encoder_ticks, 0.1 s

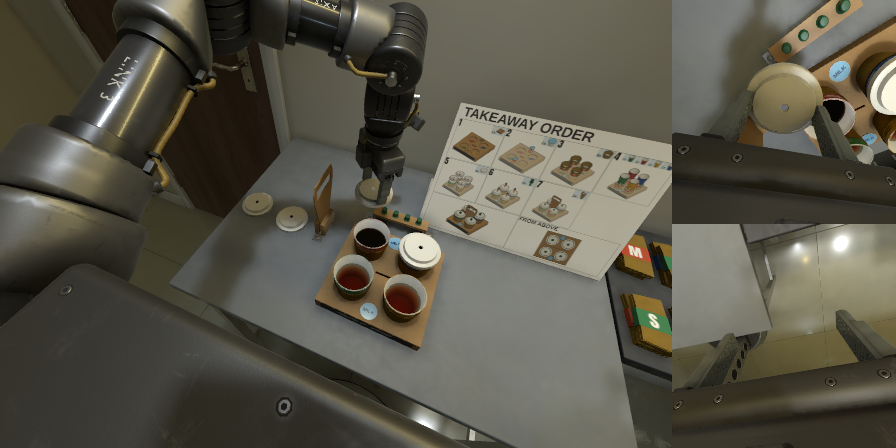R joints -2 131 -4 125 -60 30 132, 339 -506 1060, 0 0 -100, 0 -100 0, 110. L joints 111 12 -115 92 -69 19 -59, 550 118 950, 1 1 -100, -74 -67 -1, 68. Torso joints 692. Base. Head 23 53. Camera 119 29 1380, 56 24 -80, 39 -92 0
2030,3539,2001,3465,1370,2385,3547,110,3310,2188,741,3098,1259,2266,1378,68,692,0,0,2048,2308,2647

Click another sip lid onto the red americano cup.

2030,3540,2002,3465,1369,2387,3548,110,3322,2192,776,3218,1261,2245,1494,60,691,0,0,2048,2308,2647
